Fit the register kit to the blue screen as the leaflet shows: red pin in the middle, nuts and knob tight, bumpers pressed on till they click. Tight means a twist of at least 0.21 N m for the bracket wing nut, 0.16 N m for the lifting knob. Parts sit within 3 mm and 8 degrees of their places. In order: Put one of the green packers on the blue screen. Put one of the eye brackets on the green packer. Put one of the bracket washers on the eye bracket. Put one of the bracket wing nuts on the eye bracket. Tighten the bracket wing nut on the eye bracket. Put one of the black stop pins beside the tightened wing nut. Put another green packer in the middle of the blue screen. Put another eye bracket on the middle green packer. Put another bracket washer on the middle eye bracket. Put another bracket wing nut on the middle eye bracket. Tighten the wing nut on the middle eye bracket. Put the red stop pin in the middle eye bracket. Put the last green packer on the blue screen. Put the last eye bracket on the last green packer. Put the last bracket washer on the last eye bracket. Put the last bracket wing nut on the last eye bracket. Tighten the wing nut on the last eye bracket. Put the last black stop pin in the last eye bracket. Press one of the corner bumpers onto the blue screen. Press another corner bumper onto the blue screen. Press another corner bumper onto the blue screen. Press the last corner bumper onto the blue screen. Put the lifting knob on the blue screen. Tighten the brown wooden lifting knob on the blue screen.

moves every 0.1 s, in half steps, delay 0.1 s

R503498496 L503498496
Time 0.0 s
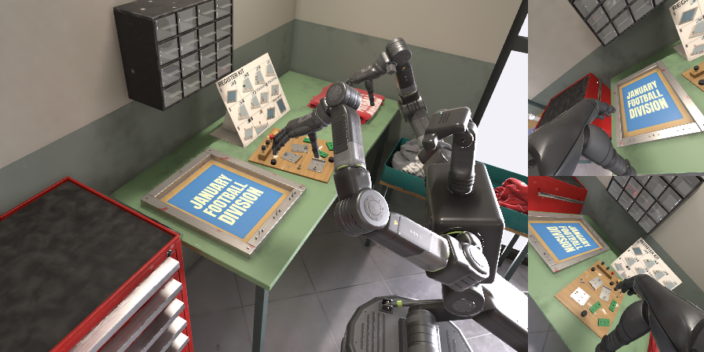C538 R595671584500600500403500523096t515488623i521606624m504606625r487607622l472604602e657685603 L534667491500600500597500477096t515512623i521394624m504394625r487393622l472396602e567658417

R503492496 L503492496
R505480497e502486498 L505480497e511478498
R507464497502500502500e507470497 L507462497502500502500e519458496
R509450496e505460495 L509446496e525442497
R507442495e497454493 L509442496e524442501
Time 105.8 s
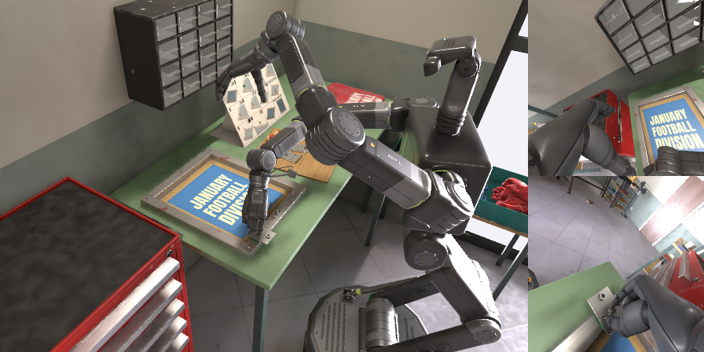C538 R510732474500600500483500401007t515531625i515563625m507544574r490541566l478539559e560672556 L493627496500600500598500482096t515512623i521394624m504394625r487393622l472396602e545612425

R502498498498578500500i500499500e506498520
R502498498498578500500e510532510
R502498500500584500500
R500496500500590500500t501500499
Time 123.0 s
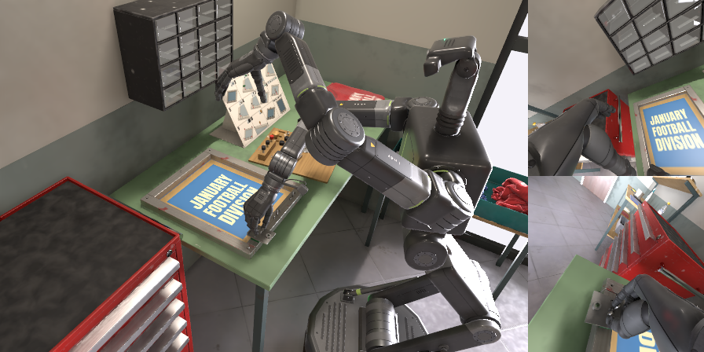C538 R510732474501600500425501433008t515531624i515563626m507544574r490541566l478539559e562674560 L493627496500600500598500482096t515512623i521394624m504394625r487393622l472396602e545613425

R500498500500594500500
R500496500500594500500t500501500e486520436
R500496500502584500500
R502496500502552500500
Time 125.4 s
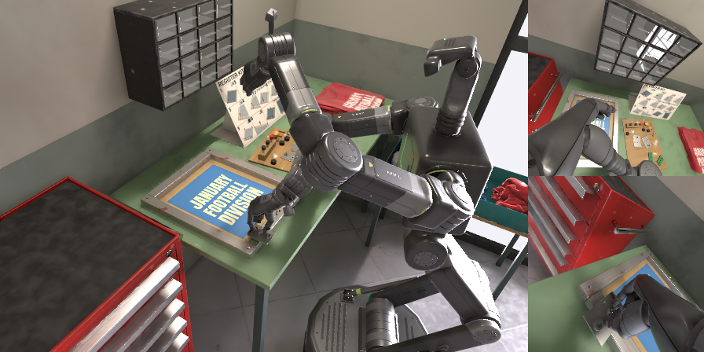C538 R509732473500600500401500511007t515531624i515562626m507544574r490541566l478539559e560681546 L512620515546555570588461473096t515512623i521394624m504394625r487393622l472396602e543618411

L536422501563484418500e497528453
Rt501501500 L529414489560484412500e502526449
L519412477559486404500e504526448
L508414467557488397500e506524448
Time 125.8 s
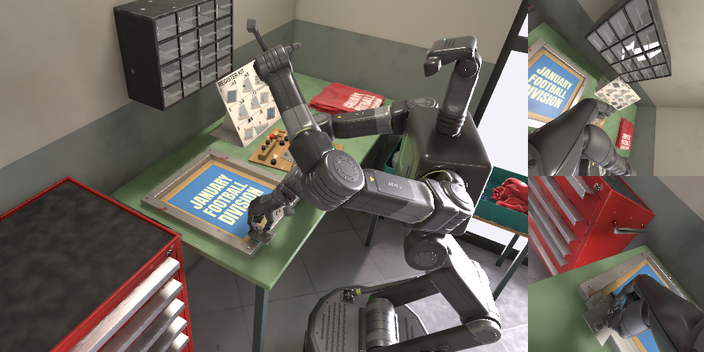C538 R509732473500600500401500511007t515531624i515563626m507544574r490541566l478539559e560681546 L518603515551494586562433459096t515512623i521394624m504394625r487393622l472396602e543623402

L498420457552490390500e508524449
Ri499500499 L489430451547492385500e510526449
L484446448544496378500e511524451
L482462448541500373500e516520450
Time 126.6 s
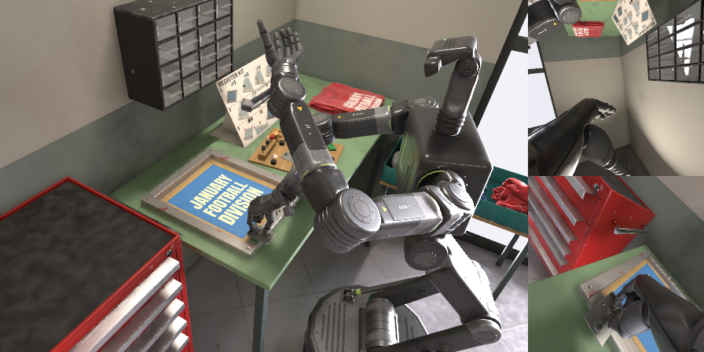C538 R509732473500600500401500511007t515531624i515563625m507544574r490541566l478539559e560681546 L509583496457432560453460421096t515512623i521394624m504394625r487393622l472396602e548631382

L439544445538492359500
Ri499500501 L428552441538480369500
L425556435533472382500
Rt502502500 L428558431530466396500e504514489
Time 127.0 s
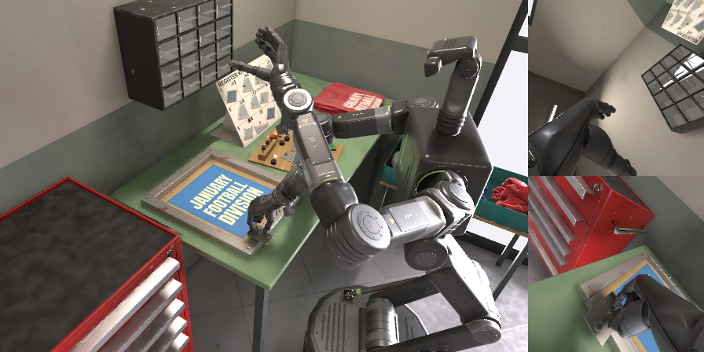C538 R509732473500600500401500511008t515531624i515563626m507544574r490541566l478539559e560681546 L494594484411484542454529416096t515512623i521394624m504394625r487393622l472396602e551634375

Ri500499500 L433560426528460406500
L441566425527458414500
L452566423526456419500
Ri500500499 L466568424523458425500e501512494
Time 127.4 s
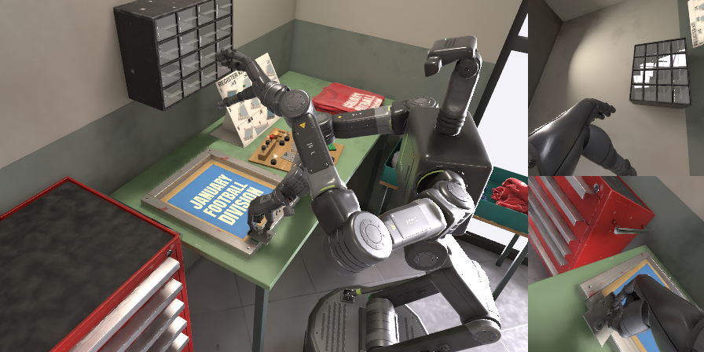C538 R509732473500600500401500511007t515531625i515563626m507544574r490541566l478539559e560681546 L481609469409536521505559420096t515512623i521394624m504394625r487393622l472396602e552636373

L482566427520458429500e498512498
Ri500500499 L493568429519460432500e498514498
L504564436517460436500e498512498
L514562440514462440500e498512498
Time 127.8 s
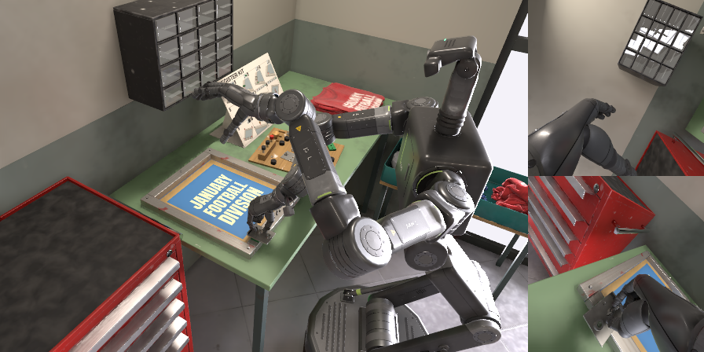C538 R509732473500600500401500511007t515531625i515563625m507544574r490541566l478539559e560681547 L478624454432573507553556436096t515512623i521394624m504394625r487393622l472396602e552638372

Rt502501499 L523556445513464443500e498506502
L528552450510468449500e500506498
L531546455507470452500e500506498
Ri500500501 L532536459506472458500e500504498
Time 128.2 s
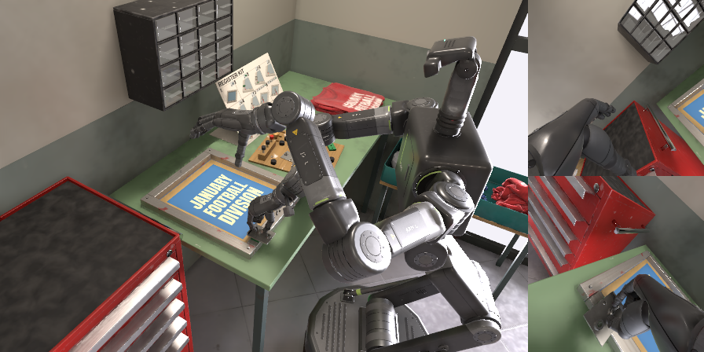C538 R509732473500600500401500511007t515531624i515563625m507544574r490541566l478539559e560682547 L483636443462592502583535456096t515512623i521394624m504394625r487393622l472396602e552640371

L534532464505474462500e500504498
L535528466503476466500e500504498
Rt502502500 L532524472501480472500e500506498
L529518477501482476500e498508500
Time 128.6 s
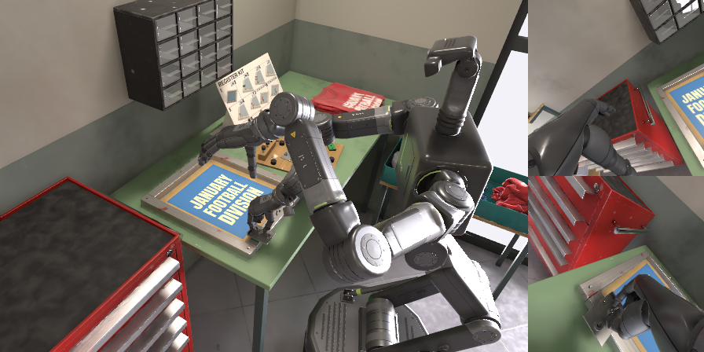C538 R509732473500600500401500511008t515531624i515563626m507544574r490541566l478539559e560681547 L490643435485599500595515472096t515512623i521394624m504394625r487393622l472396602e552641371

L524512482500486480500
L519508485499490484500
Rt502502500 L514506491498492487500
L511502494
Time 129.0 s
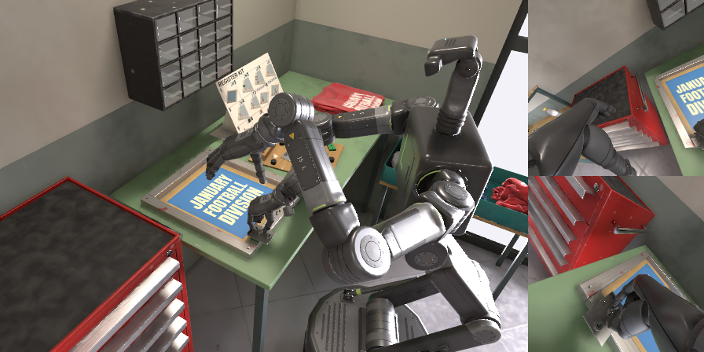C538 R509732473500600500401500511007t515531624i515563626m507544574r490541566l478539559e560681547 L494646432498600500598502481096t515512623i521394624m504394625r487393622l472396602e552642371

L506500499501498496500
Ri500500499
L502498500500500500500
hold
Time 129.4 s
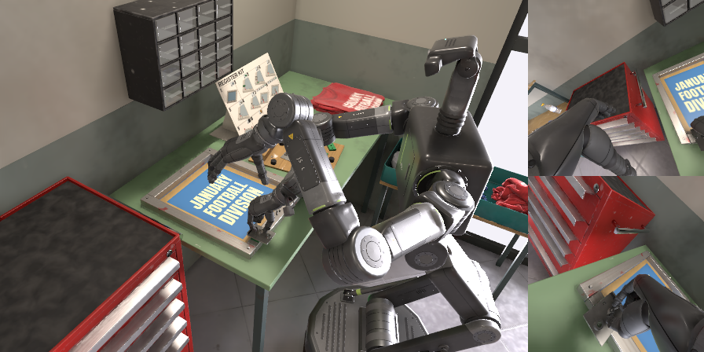C538 R509732473500600500401500511007t515531624i515563625m507544574r490541566l478539559e560681547 L495646431500600500598500482096t515512623i521394624m504394625r487393622l472396602e552642371

hold
hold
hold
L506494503
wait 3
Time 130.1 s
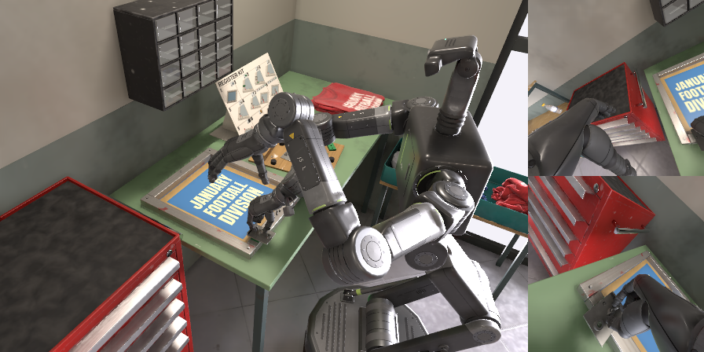C538 R509732473500600500401500511007t515531624i516563625m507544574r490541566l478539559e560681547 L496646431500600500598500482096t515512623i521394624m504394625r487393622l472396602e552642371

R502492502500484500500 L486538530498516498500t500499500i500501500m500502500r500502500l500501501
R502486502500468500500 L469578557499534496500t500496501i500505501m500505500r500505500l500503502
R502476502500456500500 L457608575498544491500i500505501m500505500r500505500
R502472502500450500500t501501500i500500501 L457608577497546493500t500492501i500508501m500505500r500505500
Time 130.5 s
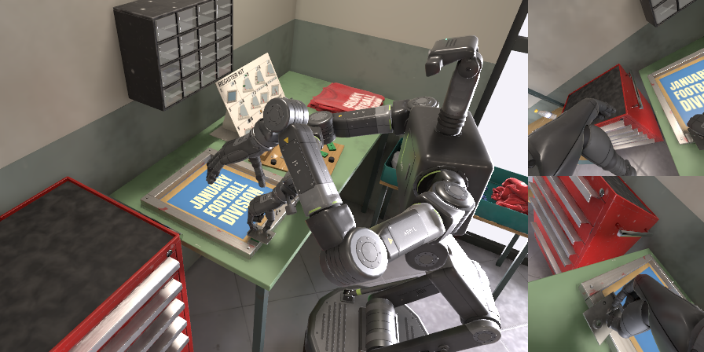C538 R510731473500600500400500502007t516532624i516563625m507544574r490541566l478539559e560680549 L493653435502600499596498473096t515511623i521396625m504396625r488396622l472397603e551645372

R502470500500440502500t499500500e503470545 L459608576497546493500m500505500r500505500l500503502
R502474502500436502500t499499500 L464600570497542495500t500494500i500505500m500505500r500505500l500504502
R504482503498454500500 L476566548498528498500t500496500i500504500m500505500r500505500
Rt499499500 Lt500495500i500504500m500505500r500505500
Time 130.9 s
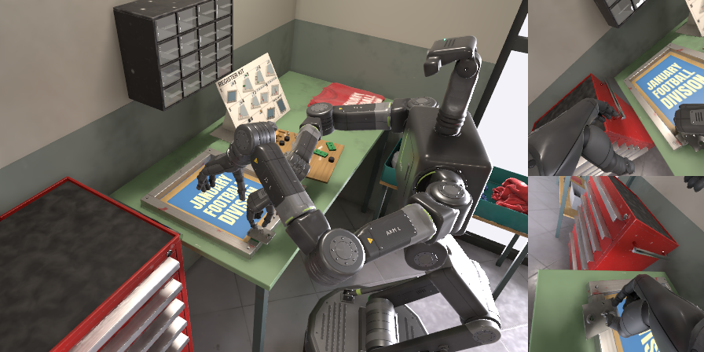C538 R509726473500600500406500465006t516532624i516563626m507544574r490541566l478539559e561675557 L485673449506600496584492446084t515502624i521405626m504402625r488402622l472401605e545654380

Lt500495500i500504500m500505500r500505500l501502501
Lt500495500i500504500m500505500r500505500
R502498500 Lt500495500i500504500m500505500r500505500l500502501
Lt500495500i500504500m500505500r500505500l500504502
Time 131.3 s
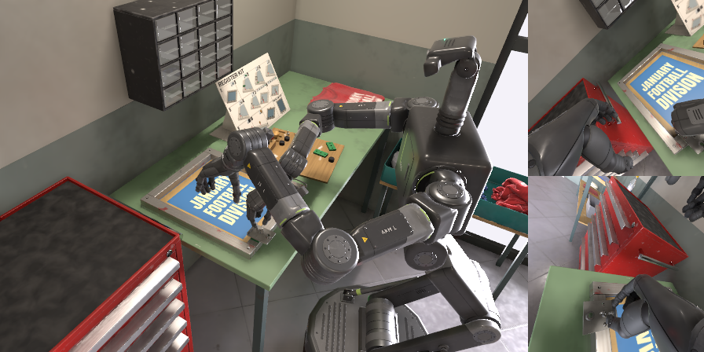C538 R510725473500600500410500457007t515531624i516563626m507544574r490541566l478539559e561674558 L483677452506600496581492441073t515497624i521410626m504408625r488408622l472403606e544656382

Ri500501500 Lt500495500i500504500m500505500r500505500
Rt500493501i500509501m499500507r500499502 Lt500496500i500504500m500505500r500505500l500504502
Rt499479503i501523502m498506526r500496515l501497508 Lt500496500i500504500m500505500r500505500l500504501
Rt500466500i501531500m497531545r498515544l500503531 Lt500496500i500504500m500505500r500505500l500504501
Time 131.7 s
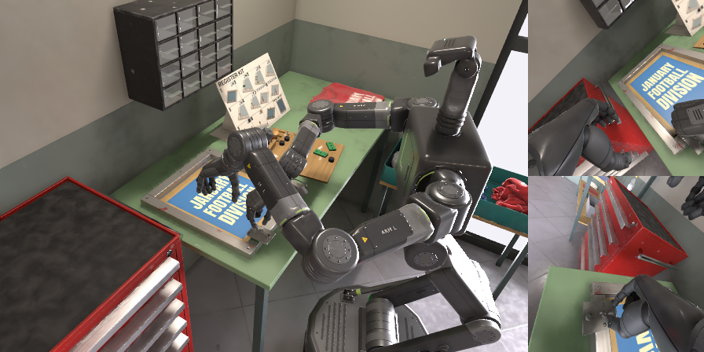C538 R509725473500600500410500457009t515530625i516565626m506543575r490540566l478539559e561675558 L483677452506600496581493442062t515491624i521415626m504415625r488414622l472407608e544656382

Rt500464497i505530498m497555542r497551553l496530547 Lt500496500i500504500m500505500r500505500l500504500
Ri505522496m498555524r498566538l492562535 Lt500496500i500505500m500505500r500505500l500501499
Rm502534506r500546513l491558514 Lt500496500i500505500m500505500r500505500l499499499
Rm501515500r500521499l497534497 Lt500496500i500505500m500505500r500505500l499498499
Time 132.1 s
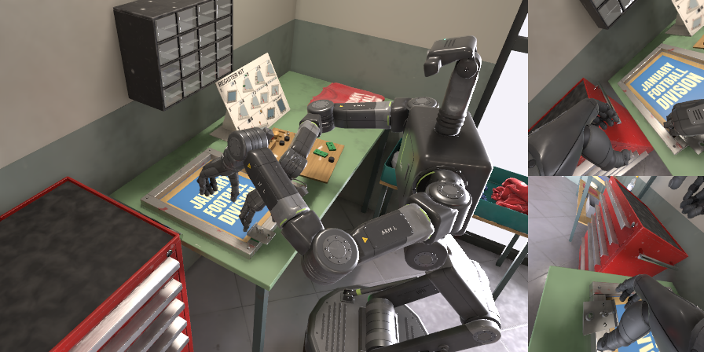C538 R509725473500600500410500457089t515492624i520601625m503592625r487582623l475566608e561675558 L483677452506600496581493442052t515487624i521420626m504421625r488421622l473416611e544656382

Rm501505500r500510498l501511495 Lt500496500i500505500m500505500r500505500l499497498
Rl501506497 Lt500496500i500505500m500505500r500505500l499497498
R502498500500498502500t500507502i500494502m500498500r500498500l501498501 L501502504500502500500t500496500i500506500m500505500r500505500l499492498
R504498501498486500500t500513502i500487502m500492500r500489500l500494503 L489534526498516498500t500496500i500506500m500505500r500505500
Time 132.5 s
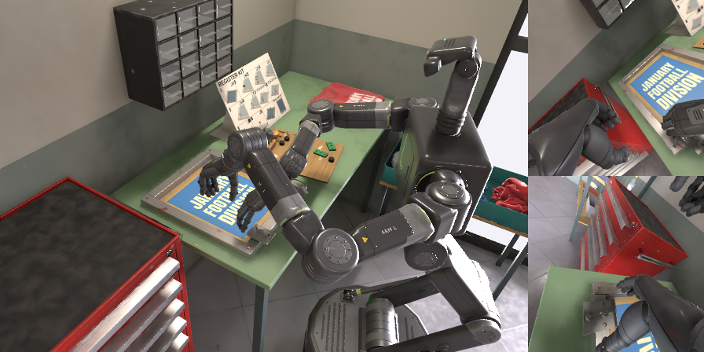C538 R509725473500600500410500457096t515488623i521606624m504606626r488606621l473600605e561675558 L483677452506600496581493442041t515482624i521426626m504427625r488427622l473418611e544656382

R506498501496472497500t500516501i500484501m500488500r500488500l500490504 L473574554497532495500t500496500i500506500m500505500r500505500
R506498501495464495500m500488500r500488500l500490504 L461602574495542495500t500496500i500506500m500505500r500505500e470534572
R506498501493462497500t500509500i500491500m500488500r500488500l500491502 L457606577494544497500t500496500i500506500m500505500r500505500
R508496500493460497500t500510500i500489500m500488500r500488500l500488501 L459606576494546497500t500496500i500506500m500505500r500505500
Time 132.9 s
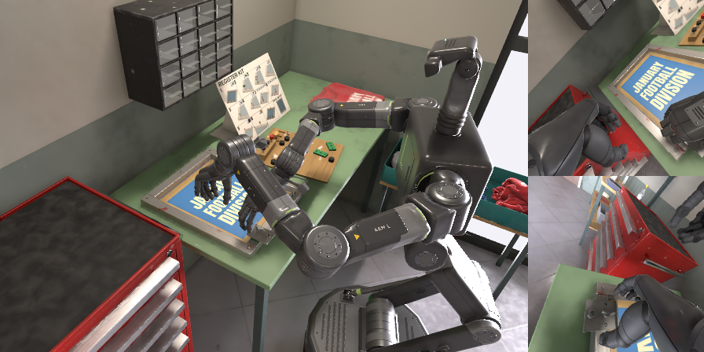C538 R510726473502600498417501444073t515504625i521590625m504595625r488593621l472591608e562674560 L479689460508599493570489429029t515478624i521433626m504433625r488433622l472410609e540661390

R508496500493460495500t500513500i500488500m500488500r500488500l500488500 L461608574494546497500t499496500i500506500m500505500r500505500
R509496498493464495500i500489500m500488500r500488500l500489500 L464598568494542499500t499496500i500506500m500505500r500505500
R506496499495466495500t500509500i500488500m500488500r500488500l500489500 L465592565494538501500t500496500i500506500m500505500r500505500
R506498499495466495500t500509500i500488500m500488500r500488500l500488500 L474584550496530501500t500495500i500506500m500505500r500505500
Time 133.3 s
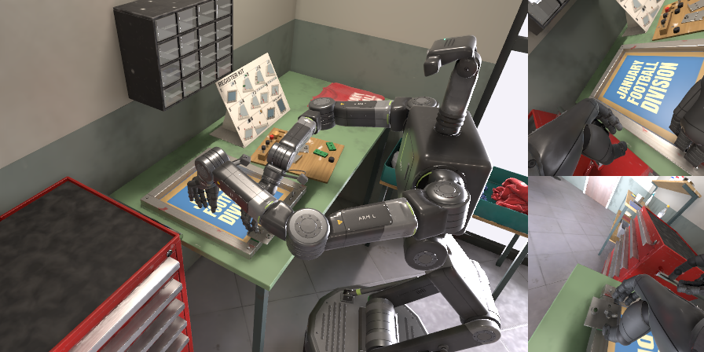C538 R511725473506600495434500425047t515516625i521577626m504580626r488578622l472577609e562674562 L470709473508599487545485412018t515473624i521441626m504439625r488439622l472410609e535667410

R507498497495464493500t500510500i500488500m500487500r500488500l500493500 L488586530498518502500t500496500i500507500m500505500r500505500
R507500497495468493500t500511500i500494500m500492500r500495500l500495500 L498580510t500496500m500505500r500505500
R505504497t500505500i500496500m500494500r500496500 L502570498t500496500m500505500r500505500
R505508497t500505500m500497500 L502556498t500495500i500502499m500504500r500504500
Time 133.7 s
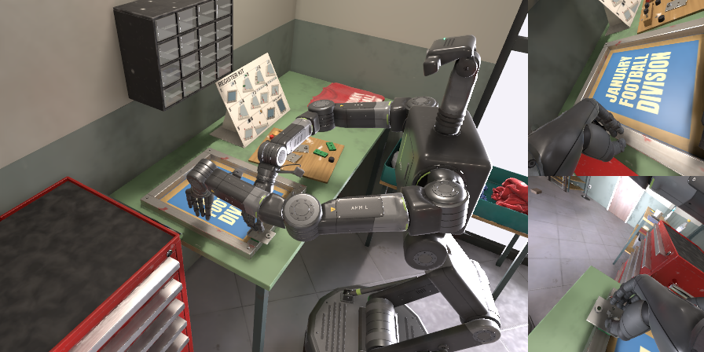C538 R512725472512599493452500412022t515527625i521563626m504565626r488564622l472566609e562676560 L467726480506598484533483407006t515468624i521448626m504445626r488445622l472410609e536672425

R504510499t501505498i500496499m500497499e498500500 L502540500t500495500
R502508500t500502500i500499500m500499500 L502532500t500495500
R502504502 L502526500t500495500
R502502500i500502500 L504522501t500495500
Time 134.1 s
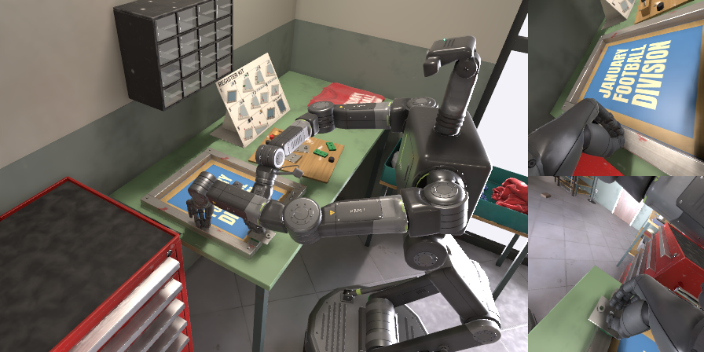C538 R513727472512599494455500411013t515533624i521560625m504562625r488563622l472565609e562676560 L467735480505599484533483407000t515463625i521450625m504449626r488449622l472410609e537676427

R502502500i500501500 Lt500495498i500500501m499500500
Lt502481493i500506498m500503499
Lt505466482i499514493m500507496l500501500
Lt508456472i498520488m501510494l500502501
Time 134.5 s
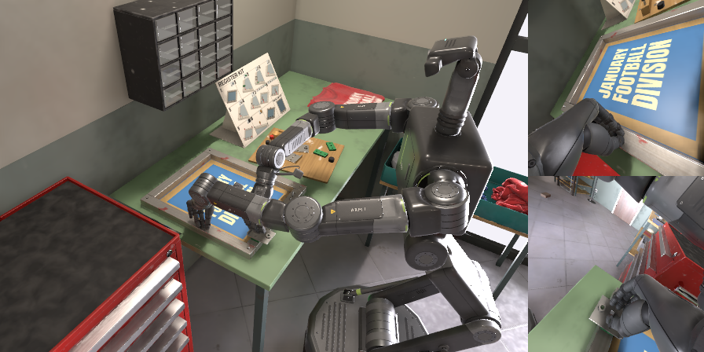C538 R513728472512599494455500411015t515532625i521562626m504562626r488563622l472565609e562677560 L466736481504599485533484407000t514462625i521454624m504452624r488449622l472410609e537676429

L505518493t508457473
L505526493t509460475i498519489l501502501
R500498500500498502500 L505536493
R500498500 L506538491l501500500
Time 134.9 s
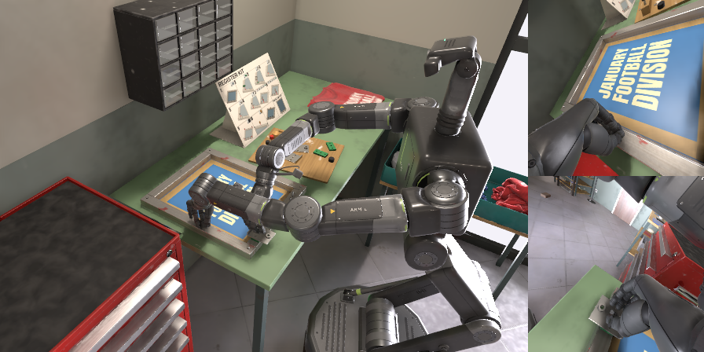C538 R513728472512599493455500411015t515532625i521562626m504562626r488563622l472565609e562677560 L466736481504599485533484407000t512457623i521455623m505452624r488449622l472412610e537676429

hold
hold
L506538491497500495500
hold
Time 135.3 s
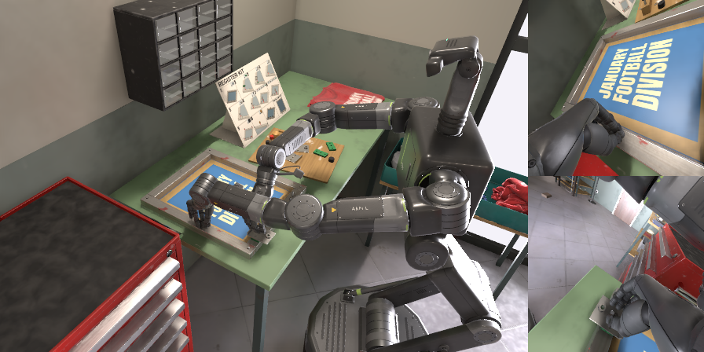C538 R513728472512599493456499410015t515532625i521562626m504562626r488563622l472565609e562677560 L466736481504599485533484407000t513457623i521455623m505452624r488449622l472412610e537676430

hold
hold
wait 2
R494500499
hold
